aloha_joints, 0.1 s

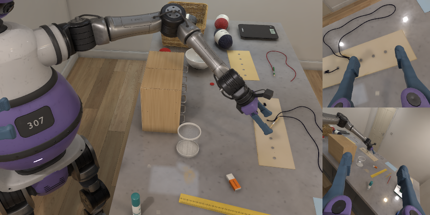R joints 45 24 -7 124 -85 73 -19, 417 -94 422, 19 98 -7, 97 -18 14, 100. L joints 100 69 -122 75 -125 40 67, 608 652 103, 58 42 -70, 59 -81 0, 80. Torso joints 310. Camera 961 -136 836, -58 49 -65, 64 77 1
[1.748, 1.197, -2.135, 1.302, -2.174, 0.693, 1.168, 0.80, 0.784, 0.426, -0.114, 2.165, -1.485, 1.272, -0.333, 1.00, 0.310]

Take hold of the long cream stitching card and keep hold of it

[1.605, 1.048, -2.102, 1.032, -2.037, 0.608, 1.100, 0.77, 0.783, 0.425, -0.114, 2.165, -1.484, 1.271, -0.335, 1.00, 0.310]
